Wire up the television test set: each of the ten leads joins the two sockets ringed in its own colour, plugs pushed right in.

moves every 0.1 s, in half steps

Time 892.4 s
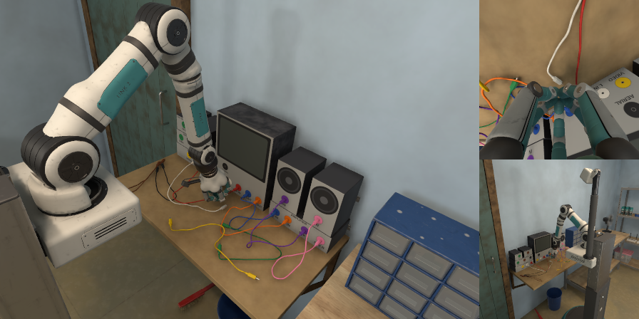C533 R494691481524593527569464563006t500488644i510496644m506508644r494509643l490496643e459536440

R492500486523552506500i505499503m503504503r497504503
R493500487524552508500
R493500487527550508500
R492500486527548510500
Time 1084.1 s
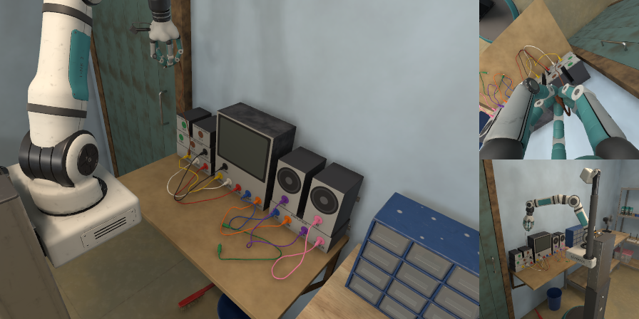C533 R441583537504598517569485571015t500484643i509496646m508511645r489513645l487495646e421511425

hold
hold
hold
hold
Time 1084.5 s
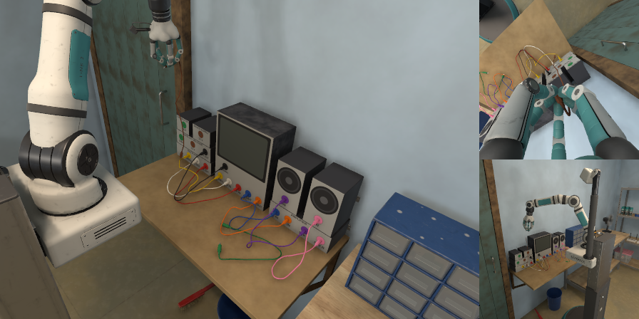C533 R441583537504598517569485571015t500484643i509496646m508511645r489513645l487495646e421511425

hold
hold
Ri475504481r519482483
hold
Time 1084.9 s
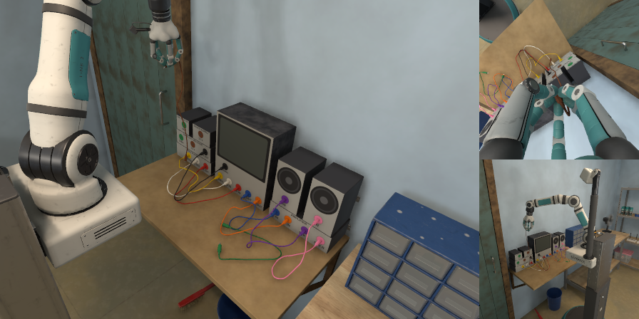C533 R441583537504598517569485571015t500484643i509496646m508511645r489513645l487495646e421511425

hold
hold
hold
hold
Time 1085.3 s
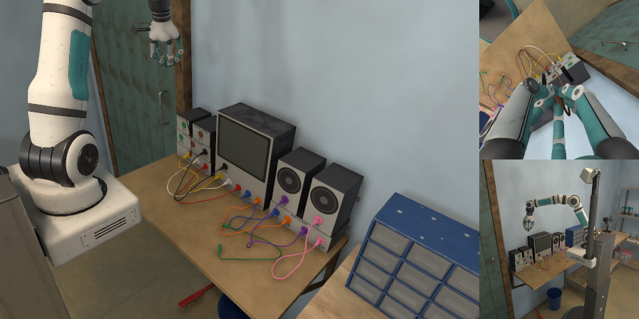C533 R441583537504598517569485571015t500484643i509496646m508511645r489513645l487495646e421511425

hold
hold
hold
hold
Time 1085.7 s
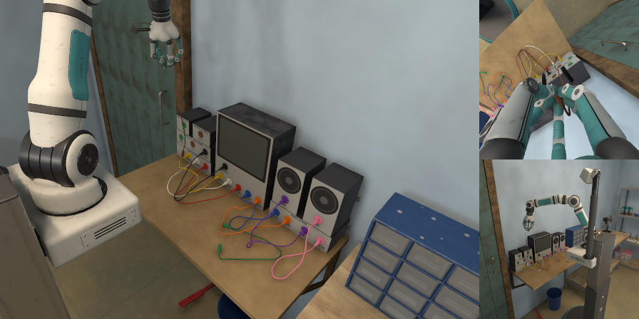C533 R441583537504598517569485571015t500484643i509496646m508511645r489513645l487495646e421511425

hold
hold
hold
hold
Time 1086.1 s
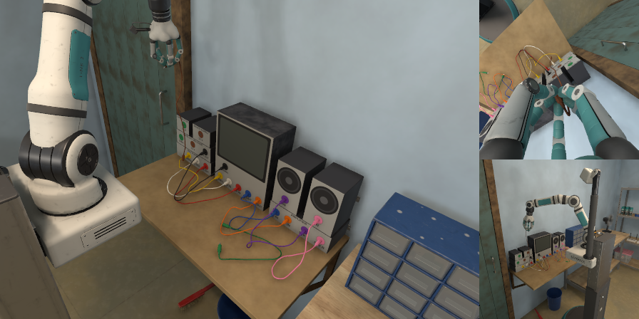C533 R441583537504598517569485571015t500484643i509496646m508511645r489513645l487495646e421511425

hold
R500496494
R500490494
R499482496503500500500
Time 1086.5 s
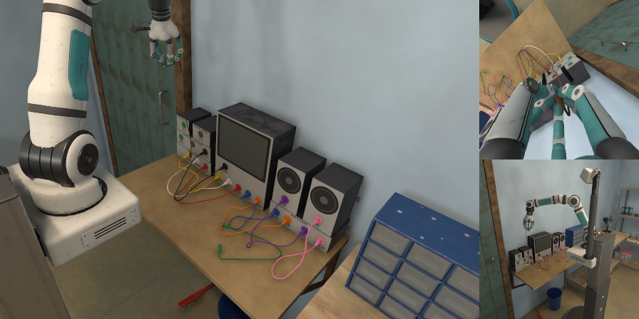C533 R441582537504598518569485571015t500484643i509496646m508511645r489513645l487495646e421511425

R497474494
R490468490504500499500
R485466487504500499500
R476472484503500500500
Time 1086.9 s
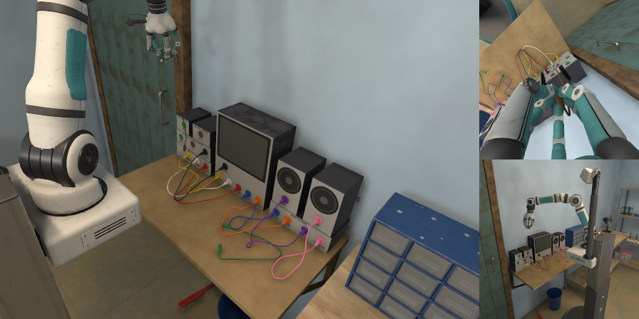C533 R438575535504598521569482571015t500484643i509496646m508511645r489513645l487495646e420509422

R469482482
R465488484501500501500
R465492484
R465498484500498503500
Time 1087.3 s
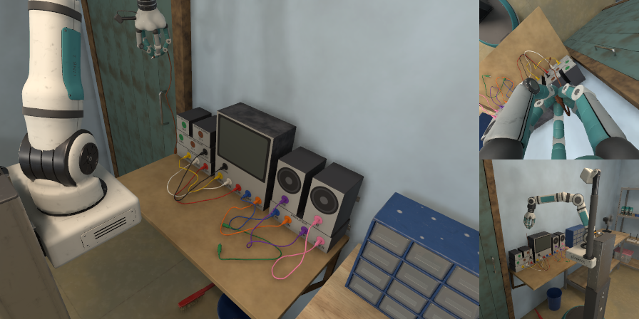C533 R430574532503598521568482571015t500484643i509496646m508511645r489513645l487495646e418507418

R465502484
R466508485499500501500
R466512488496500501500
R469516488t499516489i475504482m479488485
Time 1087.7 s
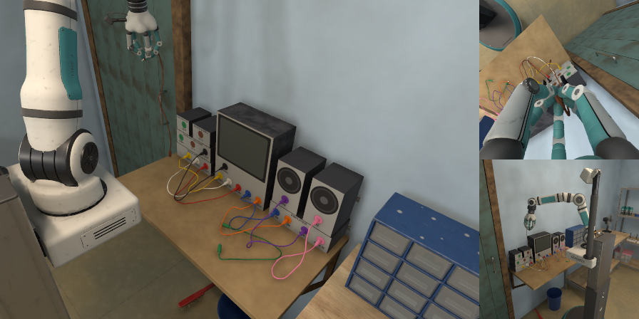C533 R423576530502598519568485571015t500484643i509496646m508511645r489513645l487495646e416507416

R472520491497500503500
R479516493497500503500
R485514493
R489508494497500500500
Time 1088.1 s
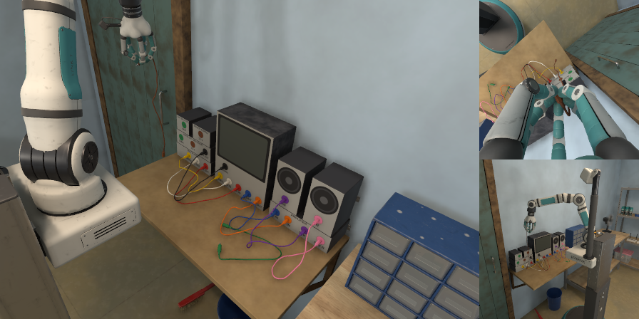C533 R418580529501599517569487572015t500484643i509496646m508512645r489513645l487495646e416507416

R496502496
hold
R501498496
hold
